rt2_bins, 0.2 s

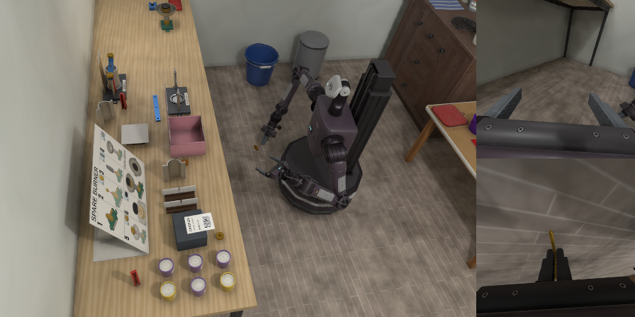R 321 -336 80, 39 48 -79, -58 79 20, 3. L 419 158 467, 67 -71 -22, -72 -69 2, 110. Base. Camera 796 1467 2105, -11 -63 -77, -99 7 9

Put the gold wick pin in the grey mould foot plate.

0 132 127 135 121 149 78 255 128 128 128 128 128 128 0 128 128 128
